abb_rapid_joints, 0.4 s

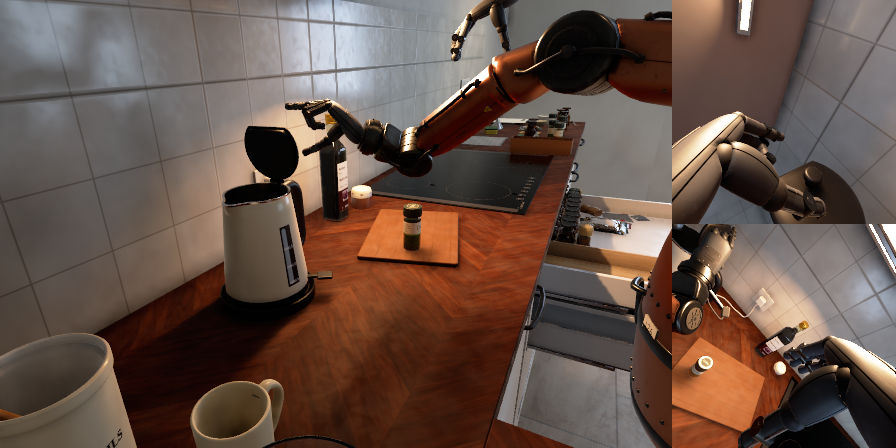R joints -20 11 -9 100 -35 39 26, 514 -168 420, 0 0 -100, 100 0 0, 81, tips 13 -10 103, 18 89 104, 3 90 105, -11 90 102. L joints -25 82 -26 54 51 -70 -35, 769 89 307, 84 47 -28, -25 -13 -96, 51, tips 13 4 104, 13 -83 106, 5 -37 63, -8 -34 56. Torso joints 286. Camera 306 717 422, 49 -79 -37, -86 -52 -5
T_ROB_R: MoveAbsJ [-19.5,10.9,-8.8,99.8,-34.6,39.4,25.9], vmax, fine, tool0;
T_ROB_R: g_MoveTo 80.6;
T_ROB_R: Set_thumb [12.5,-10.3,103.3];
T_ROB_R: Set_index [17.8,89.0,104.3];
T_ROB_R: Set_middle [3.3,89.6,105.3];
T_ROB_R: Set_ring [-10.6,89.9,102.2];
T_ROB_L: MoveAbsJ [-24.8,81.7,-26.1,54.2,50.6,-70.4,-35.0], vmax, fine, tool0;
T_ROB_L: g_MoveTo 51.4;
T_ROB_L: Set_thumb [12.6,3.9,104.3];
T_ROB_L: Set_index [12.8,-83.5,105.6];
T_ROB_L: Set_middle [5.3,-36.9,62.5];
T_ROB_L: Set_ring [-7.9,-33.7,56.0];
Set_torso [286.0];

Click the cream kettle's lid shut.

T_ROB_L: MoveAbsJ [-19.4,86.5,-26.3,42.6,50.3,-65.6,-37.7], vmax, fine, tool0;
T_ROB_L: g_MoveTo 25.8;
T_ROB_L: Set_thumb [12.6,-15.3,104.4];
T_ROB_L: Set_index [12.9,-65.9,104.9];
T_ROB_L: Set_middle [5.3,-36.9,62.4];
T_ROB_L: Set_ring [-8.1,-33.0,55.8];
